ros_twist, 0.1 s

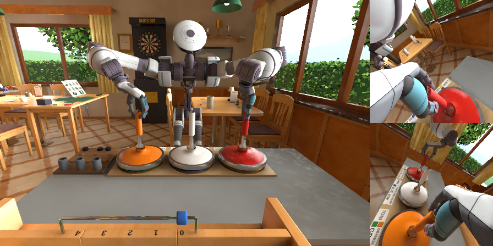R 683 -277 281, 0 0 -100, 39 92 0, 35, tips 22 30 153, 30 87 155, 6 84 154. L 684 285 278, 0 0 -100, 96 -29 -1, 36, tips 22 -29 153, 30 -87 154, 6 -85 154. Base. Camera 1563 -42 505, -96 1 -29, 1 100 1

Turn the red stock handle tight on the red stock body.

right_twist: {linear: {x: 0.000, y: 0.000, z: 0.000}, angular: {x: 0.00, y: 0.00, z: 0.00}}
right_gripper: {position: 0.036}
right_thumb: {thumb_x: -0.006, thumb_y: -0.010, thumb_z: 0.006}
right_index: {index_x: 0.000, index_y: 0.000, index_z: 0.000}
right_middle: {middle_x: 0.000, middle_y: 0.015, middle_z: 0.010}
left_twist: {linear: {x: 0.000, y: 0.000, z: 0.000}, angular: {x: 0.00, y: 0.00, z: 0.00}}
left_gripper: {position: 0.036}
left_thumb: {thumb_x: 0.000, thumb_y: 0.000, thumb_z: 0.000}
left_index: {index_x: 0.000, index_y: 0.011, index_z: 0.000}
left_middle: {middle_x: 0.000, middle_y: 0.000, middle_z: 0.000}
cmd_vel: {linear: {x: 0.000, y: 0.000}, angular: {z: 0.00}}
